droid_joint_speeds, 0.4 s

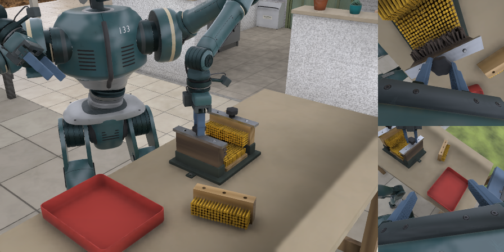R joints 61 67 -19 137 -77 82 -13, 350 -171 343, 44 59 -67, 90 -27 36, 110. L joints -46 141 39 119 -68 59 139, 391 204 145, 0 0 -100, 99 -16 0, 36. Torso joints 364. Base. Camera 1381 -186 674, -84 31 -44, 35 94 -1

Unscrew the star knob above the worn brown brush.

[0.00, 0.00, 0.00, 0.00, 0.00, 0.00, 0.00, 0.00, 0.07, 0.06, -0.09, 0.01, 0.05, -0.09, 0.84, 0.57, 0.001, 0.000, 0.000, 0.000]
